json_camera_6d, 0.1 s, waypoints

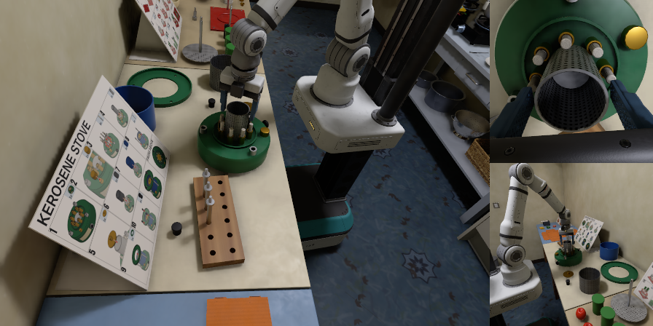R -20 -151 911, -13 67 73, 93 33 -14, 79. Base. Camera 722, 13 -67 -73
{"arm": {"position": [-0.020, -0.151, 0.911], "rotation": [0.333, -0.668, 0.665, 0.934, 0.330, -0.137], "gripper": 0.079}, "base": [0.000, 0.000, 0.000]}

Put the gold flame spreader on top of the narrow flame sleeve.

{"arm": {"position": [-0.017, -0.170, 0.892], "rotation": [0.324, -0.666, 0.672, 0.937, 0.322, -0.133], "gripper": 0.039}, "base": [0.000, 0.000, 0.000]}
